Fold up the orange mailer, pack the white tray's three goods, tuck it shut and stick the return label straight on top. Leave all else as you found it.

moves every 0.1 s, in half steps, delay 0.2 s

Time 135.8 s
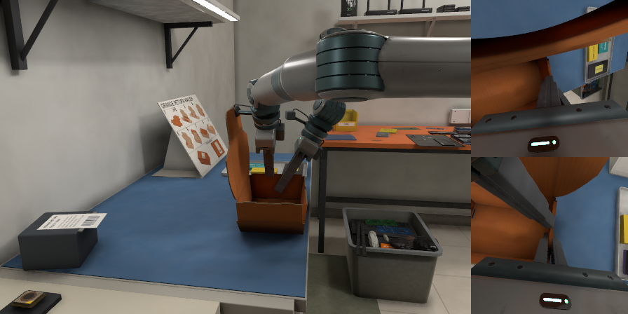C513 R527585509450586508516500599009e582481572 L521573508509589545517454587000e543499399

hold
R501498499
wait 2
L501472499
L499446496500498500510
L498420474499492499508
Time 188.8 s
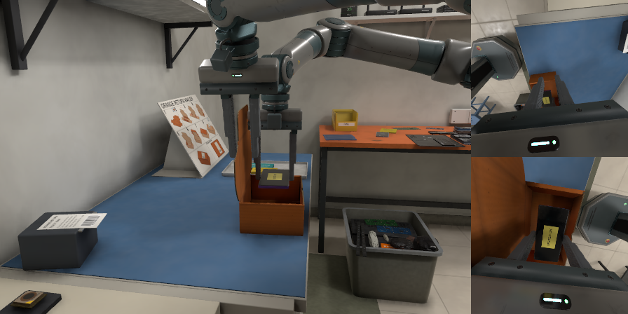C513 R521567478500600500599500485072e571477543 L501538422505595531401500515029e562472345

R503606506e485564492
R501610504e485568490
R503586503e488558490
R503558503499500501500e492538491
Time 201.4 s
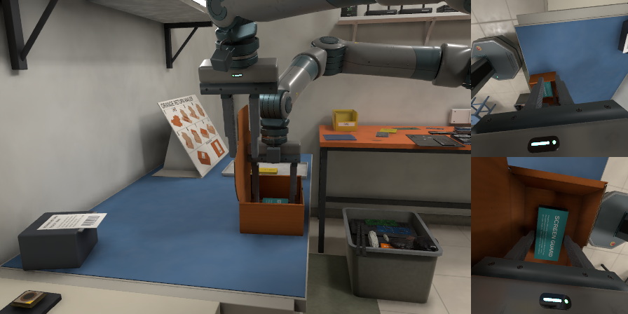C513 R521587478501600500599499484079e569490542 L501538422505595531401500515029e562472345

R519404553500476500500
R524442579500464500497
R529470599500456500500
R530482606500452500500
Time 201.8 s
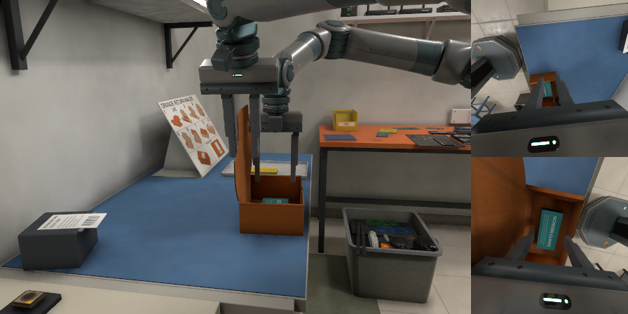C513 R522568482500600500600500490079e572477547 L501538421505595531401500515029e562472345

R531484607501450499500
R533486606501450499500
R531486607501450499500e545500581
R531488607500450500497
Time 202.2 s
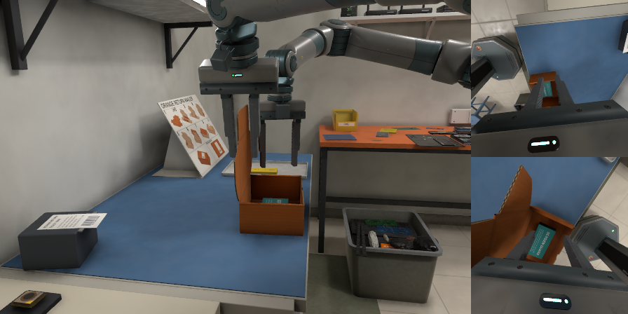C513 R526564498499600500599501517076e579476563 L501538422505595531401500515029e562473345

R526490607500450500500
R520496607500450500500
R509502606501450499500
R500510606501450499500
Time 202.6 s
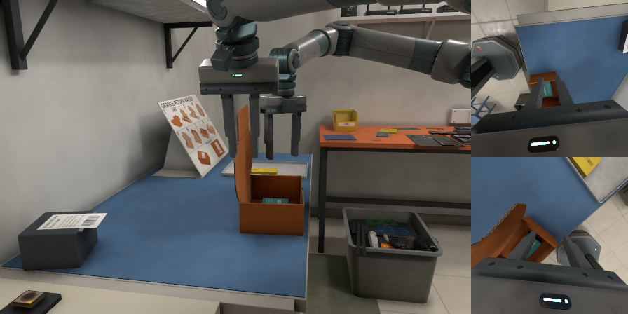C513 R531562516499600500590501544073e587476578 L501538422505595531401500515029e562472345

R492518606501450499500
R486522606500450500497e528528539
R482526604500450500500
R479526604500450500497
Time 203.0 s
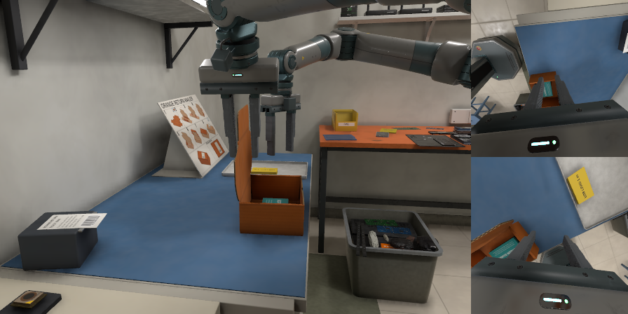C513 R531563533500600500573500568073e595480588 L501538422505595531401500515029e562472345

R479528604501450501500
R479528604501450501500
R481530605501450501500
R479536601501452501497
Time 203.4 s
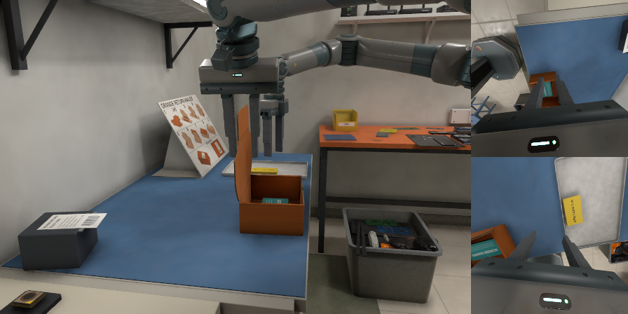C513 R527568550500600499551500586070e599485594 L501538422505595531401500515029e562473345

R484548586501460501500
R488556563501468501500e492534500
R493550539501480501500
R496534523501488501500
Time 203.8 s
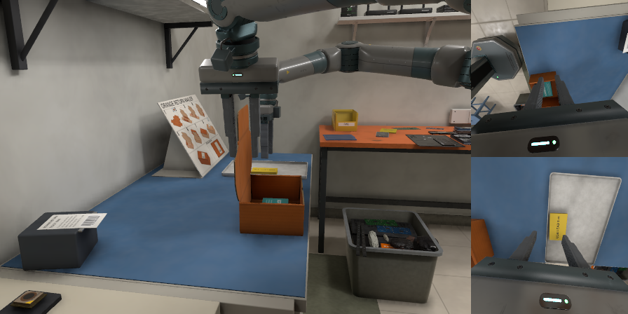C513 R524574567500600499526500597067e602491598 L501538422505595530401500515029e562472345

R500518511
R501506504
hold
hold
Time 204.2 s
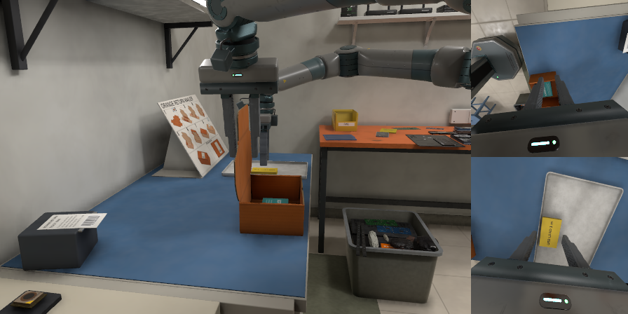C513 R522581572500600500517500599067e602494598 L501538422505595530401500515029e562472345

R503514500
R503526503501498499500
R503534503
R503530503
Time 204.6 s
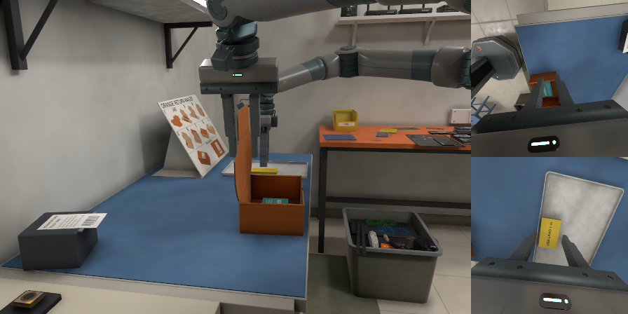C513 R522582572500600500517500599067e602494598 L501538422505595530401500515029e562472345

R503522500500500500500
R501514499
R501508499
hold
